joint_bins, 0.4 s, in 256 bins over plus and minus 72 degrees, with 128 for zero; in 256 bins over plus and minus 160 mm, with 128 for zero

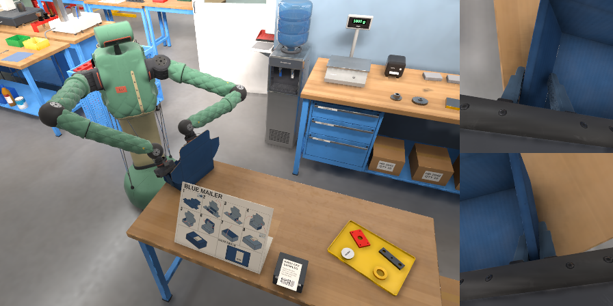R joints 104 15 -125 99 67 -42 68, 822 101 28, 42 24 -87, 50 -87 1, 9. L joints 61 57 -71 123 49 -95 91, 703 293 48, 35 20 -92, 50 -87 0, 37. Torso joints 624. Base. Camera 2010 25 1212, -72 25 -65, 36 93 -4

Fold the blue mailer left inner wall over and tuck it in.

128 128 128 128 128 128 128 11 126 131 127 130 118 130 129 19 128 128 128 128
